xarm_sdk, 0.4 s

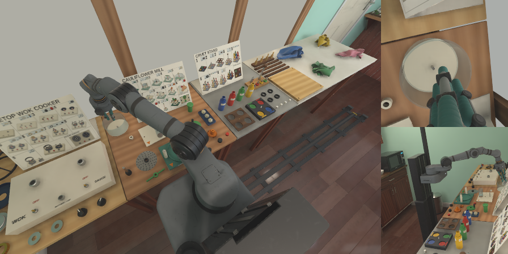R 749 257 109, 23 9 -97, 84 49 24, 22. Base. Head -31 55. Camera 2 132 835, 49 -29 -82, -52 -86 0
arm.set_servo_cartesian([748.9, 257.2, 109.2, 166.1, 2.2, 119.9])
arm.set_gripper_position(145)
base.move(0.0, 0.0, 0.0)
head.move(-31.1, 55.3)

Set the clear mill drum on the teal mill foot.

arm.set_servo_cartesian([745.1, 256.8, 46.1, 167.0, 1.9, 119.9])
base.move(0.0, -0.1, 0.0)
head.move(-31.1, 55.4)
